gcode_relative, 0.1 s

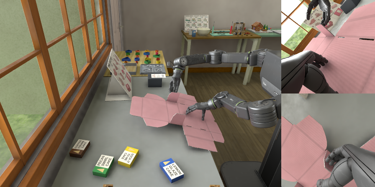R 653 -127 131, 15 96 -25, 24 -28 -93, 43, tips 13 11 104, 18 67 106, 3 67 105, -10 68 102, -23 70 92. L 524 3 17, 31 1 -95, -89 36 -28, 81, tips 11 10 103, 17 -88 104, 3 -90 106, -11 -90 102, -23 -88 86. Base. Camera 816 990 706, 3 -88 -48, -100 -3 -2

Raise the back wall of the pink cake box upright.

T1 G91 G1 X19.2 Y7.0 Z-0.6 A0.6 B-1.2 C-0.2 S44.0
